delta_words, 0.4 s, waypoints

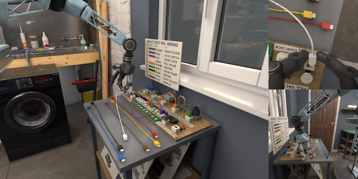R -80 379 1001, -17 98 -11, -60 -2 80, 12, tips 0 -20 175, 30 106 170, 0 15 178, -30 112 168. Base. Camera 447, -1 36 93, 100 2 0

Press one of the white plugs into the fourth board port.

R left 5 down 16 tipnear 5 cw 9 tipleft 5 close 12t500504499i500500500m500494499r500500500 B500500500
